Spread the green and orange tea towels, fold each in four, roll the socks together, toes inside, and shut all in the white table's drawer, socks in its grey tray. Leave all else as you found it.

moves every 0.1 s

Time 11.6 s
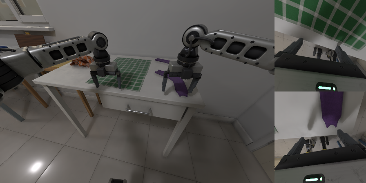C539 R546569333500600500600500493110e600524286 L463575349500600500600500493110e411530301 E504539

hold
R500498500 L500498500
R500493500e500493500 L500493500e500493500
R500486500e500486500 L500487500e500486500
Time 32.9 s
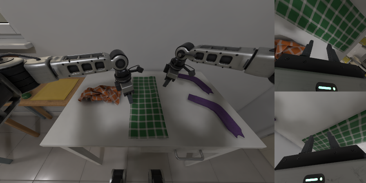C545 R543596359485597519469513406046e597531295 L492597331515599499528495404046e419540301 E500545

R470520463490476506500 L518517540505523491500
R472518465491477506500 L517516537506521491500
R482511478495486505500 L511510524504513494500
R494504492498495502500
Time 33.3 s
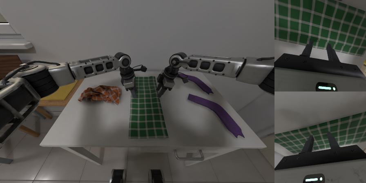C545 R533603346475597501498501400046e596537295 L499603345525597499501499400046e427546303 E500545

R500500499
L500500500501500500500
R500502501 L500503500
R500515501 L500515500
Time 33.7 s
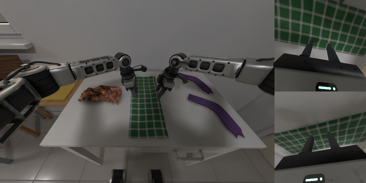C545 R532604346474597500499500400046e596537295 L499604346526597500499500400046e427546303 E500545

R500528500 L500527500
R500527500 L501527500e504510499
R501518500 L500519500
R500511500 L500511500
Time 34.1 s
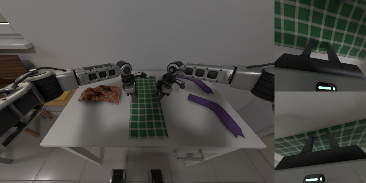C545 R532614346474597500499500400046e595542295 L499614346526597500499500400046e428550302 E500545

R500509500500500500490 L500508500500500500490
R500506501 L500506501
R500506502500500500490 L500506502499500500490
R500506503500500500490 L499506503499500500490
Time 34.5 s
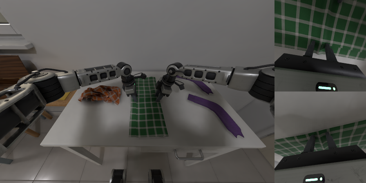C545 R532615346474597500499500400037e594543296 L499615347526597500499500400035e429551303 E500545

R500506504500500500490 L499506503500500500490
R500506504500500500490 L499506503500500501490
R501506503500500500490 L499506503500500501490
R501506502500500499490 L499506503500500501492
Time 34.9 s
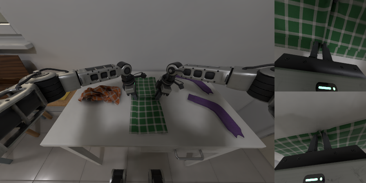C545 R532614348473596501499501400018e593543296 L499615348526597500499500400015e430551303 E500545

R502506502499500499491 L499506503499500500493
R502506502499500500493
R502506501500501500495
L499506501500499501500
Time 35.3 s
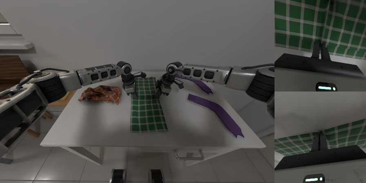C545 R532614348473596500499500400003e593543297 L499614349527596499498500400008e430551303 E500545

hold
R501506500499500499500
hold
hold
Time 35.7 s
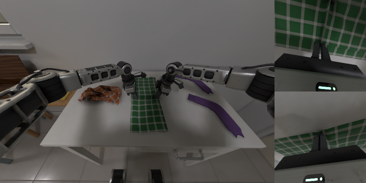C545 R532614348474597501499500400003e593543297 L499614349526596500499500400008e430551303 E500545

R502485498e504489499 L499485499
R502464497e508479498 L499464497
R501450497e509474497 L500450497500500500495e493475503
R501450496 L501449496e497475503
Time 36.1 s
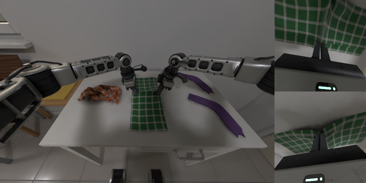C545 R532601347474597500499500400003e596535295 L499601347526597500499500400003e428544303 E500545

R506450499 L506449499501500500500e501473503
R510453500501500500500 L510453500e506475503
R515453502 L515453502501501500500
R519455504502500500500 L520455504502500500500
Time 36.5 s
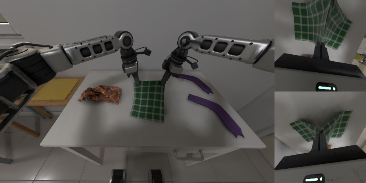C545 R535583347474597502499501400003e599527293 L502583347526597501499501400002e430534305 E500545

R523457507502500500500 L524458506502500500500
R525458507503499500500 L526459507503500500500
R528460508503500500500 L528460508504500500500
R531463509503500500500 L531462509504500500500
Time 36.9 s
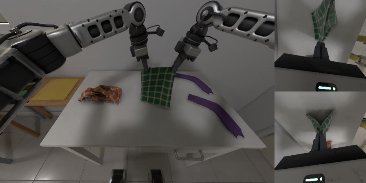C545 R547562350474596506499506400003e603520289 L514562350526596505499506400002e443524306 E500545

R536468510504500500500 L535468510505500500500
R539473511506500500500 L539473511506500500500
R539479511506500499500 L539479511506500500500
R537484510506500499500e508494491 L538484511506500499500
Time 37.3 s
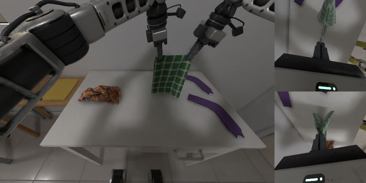C545 R561551354474596512499512401003e607517284 L528551354526596511499512401002e464517302 E500545

R528494504505500500500e511498488 L528493505506500499500
R513506493504500500500 L513506493505500500500e494500502
R501516485503500500500 L502515485504500500500
R498519482503500500500 L498519482503500500500
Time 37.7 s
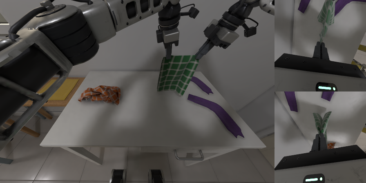C545 R570552352474595519499520402003e613518278 L538551353526595519499520402002e466516301 E500545

R500524477504500500500 L500524478503500500500
R501530471505500500500 L500532471504500500500
R500536467504500500500 L499537467504500500500e474512506
R499539468503500500500 L499539467504500500500
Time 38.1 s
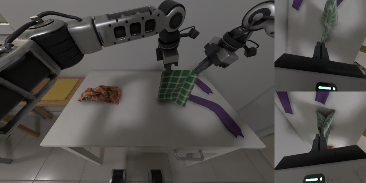C545 R570564341474593526499526404003e622525266 L537564341526593525499526403002e455521305 E500545

R499541469503500500500 L500541469503500500500
R500541470503500500500 L500541470502500500500
R500541470503500500500 L500541469502501500500
R500541470502500500500 L499540469503500500500
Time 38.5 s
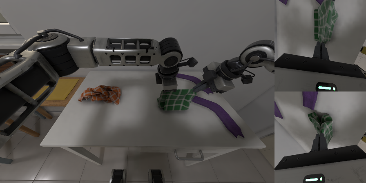C545 R570582327475592530499531405003e628531254 L537582328526592529499530405002e451528306 E500545

R499539468501500500500 L499539468502500500500e500514501
R500536466501500500500 L500537466e505512500
R500532465 L500532465
R500528464498500500500 L499527465499500500500
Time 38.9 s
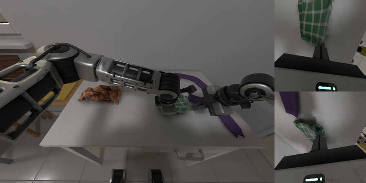C545 R570597313475591532499533405003e630534242 L537597313526591531499532405002e452533306 E500545

R499523464497500500500 L499523464498500500500
R499522462497500500500 L500522462497500500500
R500520461497500501500 L500520461496500501500
R500519461496500500529 L500519461496500501530
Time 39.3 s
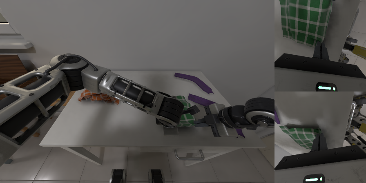C545 R570607296474592528499529404003e631534231 L537607297526593527499528404002e456540305 E500545

R501514471 L499514471497500500500
R501506486498500500531 L498506485499500500525
R504493496497500500500 L496493495497500500500
R508479498494500500507 L493479498494501500507
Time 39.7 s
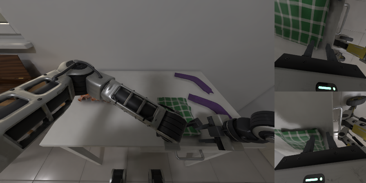C545 R571609288475594524499525403039e631533225 L536609288526594524499525403039e457543305 E500545

R509471498492500500500 L491470499492500500500e483483504
R509469498491500500500e499502495 L490468498491500500500e482481503
R507477499493500500500 L493477499493500500500e487487502
R502490499 L497490499e496497500
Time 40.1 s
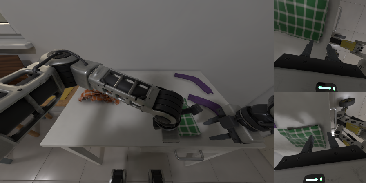C545 R574598288475596514499514401046e631534223 L532598288526596513499513401046e451536306 E500545

L500498500
R500500500
hold
hold
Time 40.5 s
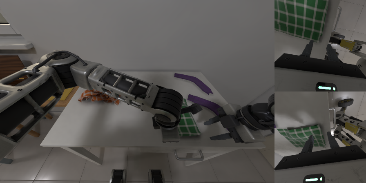C545 R574598287475596513499513401046e631534223 L532598288526596512499513401046e450537306 E500545

R489500503500499500500 L486499503
R472499509499498500500 L465499509499501498500
R460498512498497500500 L450499513498501497500
R457498512498497499500 L446499513498501498500
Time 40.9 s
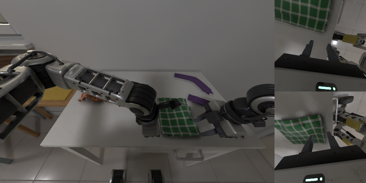C545 R562597291475596510502511401046e631534236 L517597292529595510498511401046e435537305 E500545

R458498509499497499500 L447498512498501498500
R458498508499497500500 L448498512498502498500
R458498508499497500500 L447498512498502498500
R458497509499497500500e476498553 L447498513498501498500e442493465
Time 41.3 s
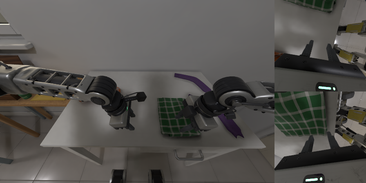C545 R544596295475597507507509401046e625535261 L493596297533594507496509400046e407537295 E500545

R459497510499497500500 L448498513498501497500
R459498511499497500500 L448498513
R458498510498498500500 L447498513499501498500
R458498510498497500500 L447498513498501498500
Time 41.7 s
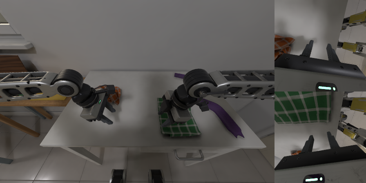C545 R525595299476597504511506401046e612535282 L471595303536593504495506400046e386535276 E500545

R459498510499497500500 L447499513498501498500
R459498510499497500500e461497531 L447499513498502498497
R459498510499497500500 L447498512499502498500
R458497511499497500500 L447497513499501498500
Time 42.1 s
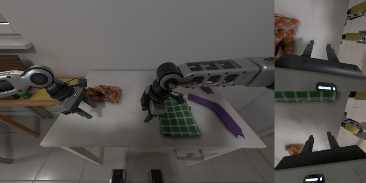C545 R510594303476597501515505401046e594533296 L450594307539592501494504400043e376535258 E500545

R458497510498497500500 L448498513498501497500
R459498510 L448499513498502497500
R459498510499497500500 L447499513499502498500
R459498511499497501500 L447498513499501498500
